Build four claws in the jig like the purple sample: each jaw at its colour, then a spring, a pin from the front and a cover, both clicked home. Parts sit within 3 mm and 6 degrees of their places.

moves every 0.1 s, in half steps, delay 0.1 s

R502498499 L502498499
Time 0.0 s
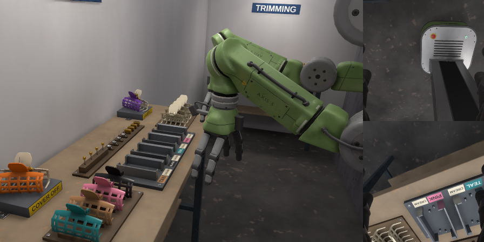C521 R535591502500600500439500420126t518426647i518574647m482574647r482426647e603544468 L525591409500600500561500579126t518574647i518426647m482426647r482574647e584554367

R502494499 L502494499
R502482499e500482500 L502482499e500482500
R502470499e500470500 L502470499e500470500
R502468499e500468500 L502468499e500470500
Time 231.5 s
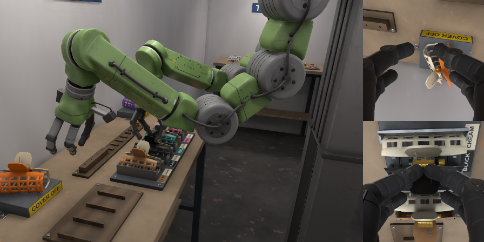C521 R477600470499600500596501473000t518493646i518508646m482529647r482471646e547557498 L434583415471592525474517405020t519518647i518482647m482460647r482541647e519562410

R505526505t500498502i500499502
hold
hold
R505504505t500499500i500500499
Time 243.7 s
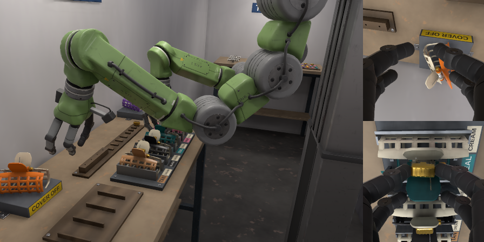C521 R484602495500600500597500475024t518480647i518520647m482529647r482471647e558557508 L434583415471592525474517405020t519518647i518482647m482460647r482541647e519562410

hold
Rt500487500i500509501
Rt500482499i500513500
Rt500482498i500513500
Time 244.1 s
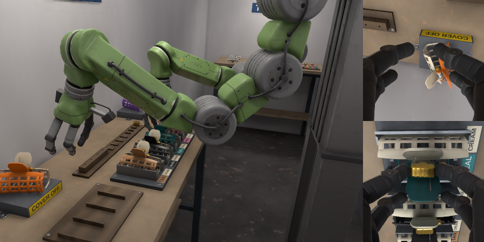C521 R484603495500600500597500475032t518474647i518523647m482529647r482471647e558557508 L434583415471592525474517405020t519518647i518482647m482460647r482541647e519562410

Rt500497499i500504500
Rt500507500i500497500
Rt500510501i500495500
Rt500507501
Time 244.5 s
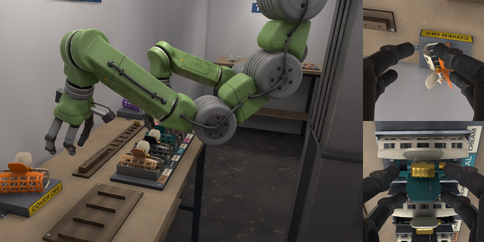C521 R484603495500600500597500475045t518468646i518529647m482529647r482471647e558557508 L434583415471592525474517405020t519518647i518482647m482460647r482541647e519562410

Rt500504500
hold
hold
R502490501
R502480501
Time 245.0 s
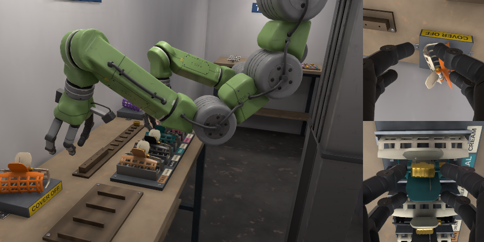C521 R484603495500600500597500475037t518474647i518527647m482529647r482471647e558557508 L434583415471592525474517405020t519518647i518482647m482460647r482541647e519562410

R502478499500502500500
R502480499
R502488501
hold
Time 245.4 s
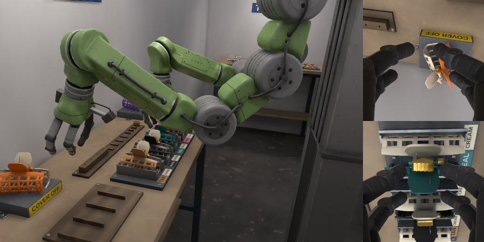C521 R484598495500600500597500474037t518474647i518527647m482529647r482471647e558555507 L434583415471592525474517405020t519518647i518482647m482460647r482541647e519562410

hold
hold
Rt500516500i500491501
hold
Rt500515500i500490501
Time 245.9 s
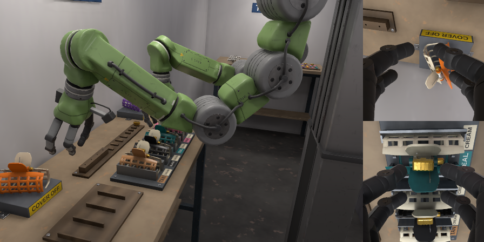C521 R484598495500600500597500474032t518477647i518525647m482529647r482471647e558554507 L434583415471592525474517405020t519518647i518482647m482460647r482541647e519562410

Ri500488499
Ri500489499
hold
Ri500496499
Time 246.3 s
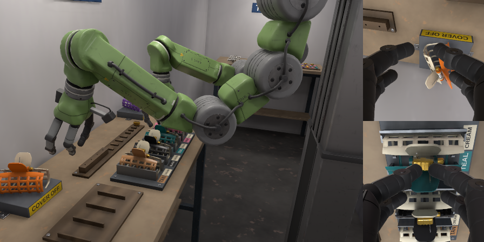C521 R484598495500600500597500474004t518492647i518512648m482529647r482471647e558554507 L434583415471592525474517405020t519518647i518482647m482460647r482541647e519562410

hold
hold
R502504501498502501500
R502508501
R502510501
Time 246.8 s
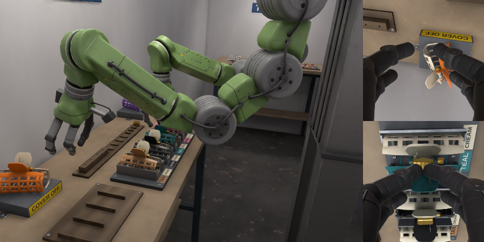C521 R484598495500600500596500474000t518492647i518508647m482529647r482471647e558555507 L434583415471592525474517405020t519518647i518482647m482460647r482541647e519562410

R502510501
R505514503
R505518503t500499500
R503522503i500500501
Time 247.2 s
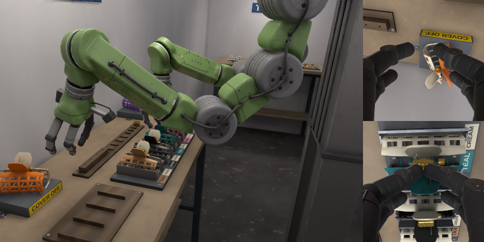C521 R484599495500600500596500473000t518492646i518508646m482529647r482471647e558556508 L434583415471592525474517405020t519518647i518482647m482460647r482541647e519562410

R503524503
R503524503t500498502i500500503
Ri500498502
hold
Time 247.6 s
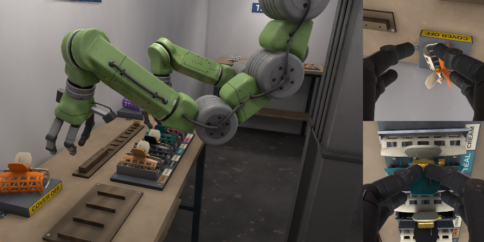C521 R484600495499600500596501473000t518493646i518509646m482529647r482471647e558556507 L434583414471592525474517405020t519518647i518482647m482460647r482541647e518562410

hold
R503502505t500499500i500500501
R503482505t500499500i500499500
R497460511i500501500
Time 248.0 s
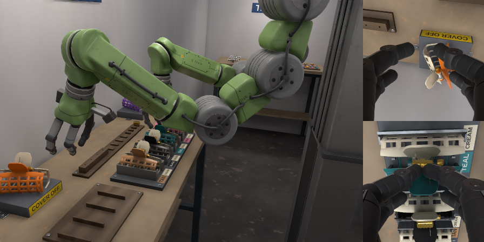C521 R484599495500600500596500473000t518492647i518507647m482529647r482471647e558555507 L434583414471592525474517405020t519518647i518482647m482460647r482541647e518562410

R492448523t500491500i500511500m500505500r500495500
R477464547t500483500i500518500m500511500r500489500
R461486572t500483500i500518500m500510500
R452498585m500505500r500495500
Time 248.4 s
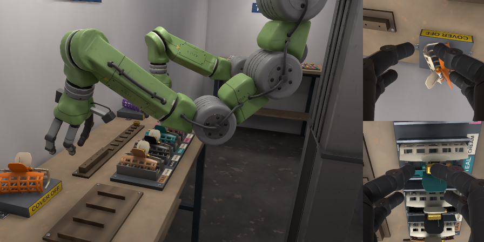C521 R480592502500600499596500473023t518480647i518519647m482535647r482465647e555551509 L434583415471592525474517405020t519518647i518482647m482460647r482541647e519562410

R447498589m500499500r500500499
R447500589m500497500r500503500
R450500590m500496500r500504500
R451500590m500495500r500504501
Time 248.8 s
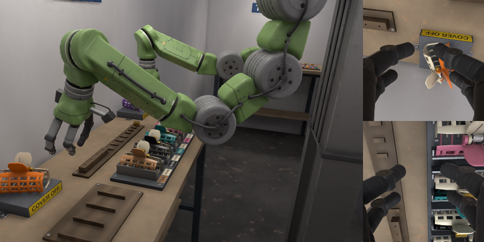C521 R468592521501600499596499473038t518473647i518527647m482537647r482463646e544548514 L433583415471592525474517405020t519518647i518482647m482460647r482541647e519562410

R453504587m500495500r500504500
R459520573503498503500m500495500r500505500
R468536558m500495500r500505500
R477548539m500495500r500505500
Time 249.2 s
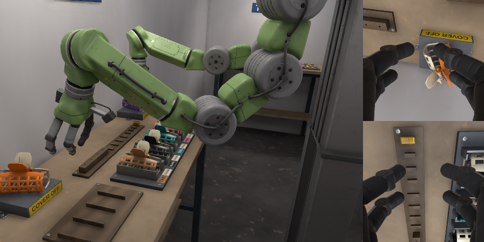C521 R459595538501600499597499474038t518473647i518527647m482531647r482468647e534545521 L434583415471592525474517405020t519518647i518482647m482460647r482541647e519562410

R487554522r500504500
R496552509
R501544502
R502524499
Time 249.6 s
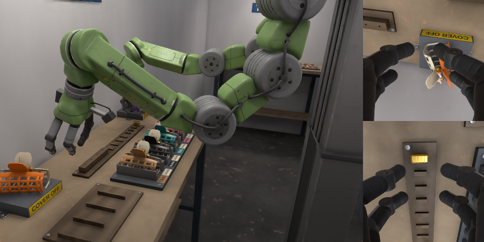C521 R456606543500600500597500474038t518473647i518527647m482527647r482473647e531547524 L434583415471592525474517405020t519518647i518482647m482460647r482541647e519562410

hold
hold
R499512498500502500500
R498522499500506500500
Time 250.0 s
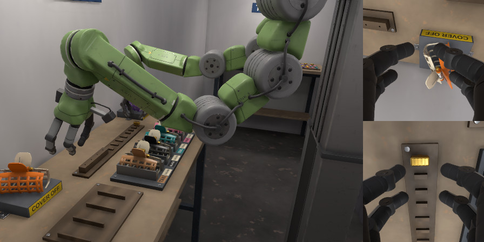C521 R456608543500600500597500474038t518473647i518527647m482527647r482473647e531549524 L434583415471592525474517405020t519518647i518482647m482460647r482541647e519562410

R496526501500506500500
R496524501500504500500
R498522501
R500518500
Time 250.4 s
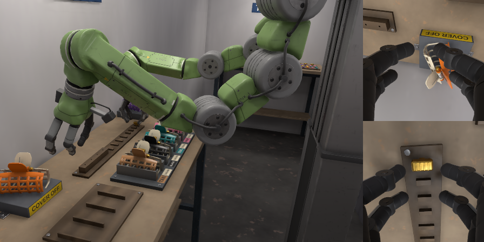C521 R455614543501600500596499471038t518473647i518527647m482527647r482473647e530550524 L434583415471592525474517405020t519518647i518482647m482460647r482541647e519562410

R502516499
R504514499
R504510499
hold
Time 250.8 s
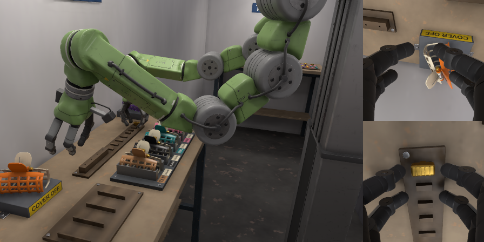C521 R455618542500600500596500471038t518473647i518527647m482527647r482473647e529551524 L434583415471592525474517405020t519518647i518482647m482460647r482541647e519562410

hold
R502498501
Rt500508500i500492500m500502500r500498500
hold
Rt500506500
hold
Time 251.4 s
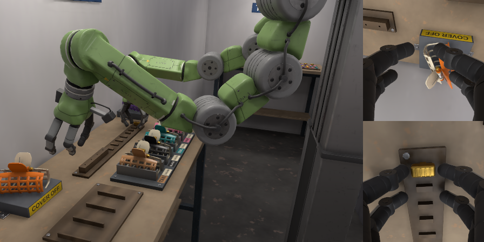C521 R454618543500600500596500471028t518479647i518522647m482528647r482472647e530551524 L434583415471592525474517405020t519518647i518482647m482460647r482541647e519562410

Rt500501500i500498499
Rt500502500i500497499
Rt500503499i500496498
Rt501504499i500495498
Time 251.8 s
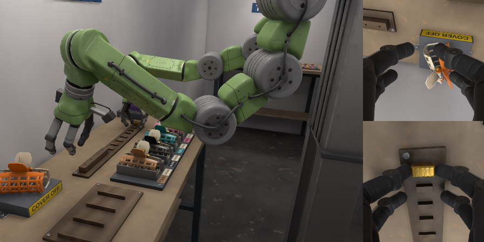C521 R454618543500600500596500471025t518480647i518520647m482529647r482471647e530551524 L434583415471592525474517405020t519518647i518482647m482460647r482541647e519562410

Ri500494498
hold
hold
R502474499
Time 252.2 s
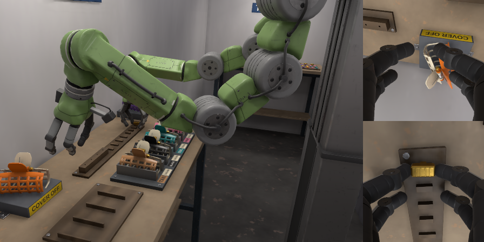C521 R454618543500600500596500471024t519480647i518520646m482529647r482471647e530551524 L434583415471592525474517405020t519518647i518482647m482460647r482541647e519562410

R504448499
R506424498
R515410494
R534410481
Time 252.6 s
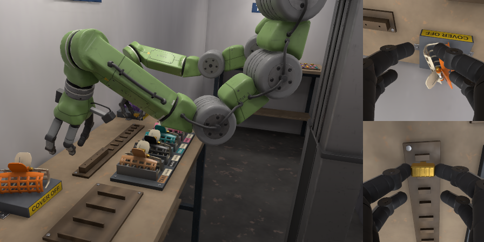C521 R455606542500600500596500471023t519480647i518520646m482529647r482471647e530549524 L434583415471592525474517405020t519518647i518482647m482460647r482541647e519562410

R555424467
R575450455499498498500
R586474450
R593490444499496498500
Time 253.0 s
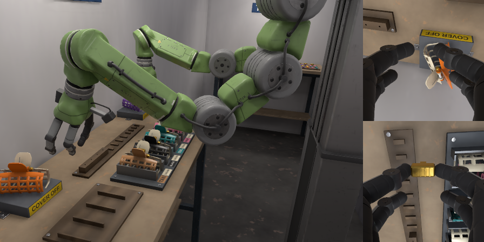C521 R467592534499600500596501471023t519480647i518520646m482529647r482471647e540547520 L434583415471592525474517405020t519518647i518482647m482460647r482541647e519562410

R593498444
R589502445
R582504451499498498500
R559516466
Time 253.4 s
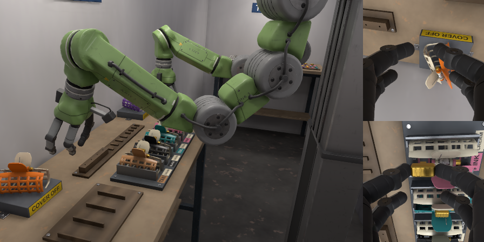C521 R486591523499600501596501473023t519480647i518520646m482529647r482471647e558551514 L434583415471592525474517405020t519518647i518482647m482460647r482541647e519562410

R534528481
R516524491
R506510498498498499500
R502500501
